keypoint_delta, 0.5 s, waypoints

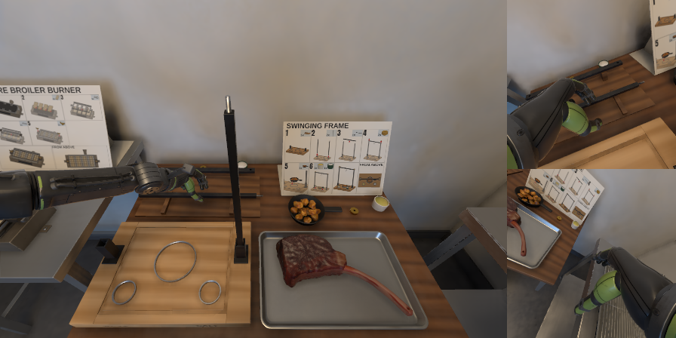R 579 403 76, 0 100 0, 10 0 100, 96, tips 15 -12 123, 21 106 124, 4 106 125, -13 107 122, -28 104 102. L -175 551 474, 39 92 0, 0 0 -100, 38, tips 15 -20 124, 24 -73 125, 7 -73 125, -10 -40 66, -22 -39 59. Base. Head 0 43. Camera 1433, 0 68 73, 100 0 0

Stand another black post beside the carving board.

R500500501500501499500501499t500500500i500500500m500500500r500500500 L502566581403519495404520504t500500500i500499500m500500500r500500500l500500500 B500500500
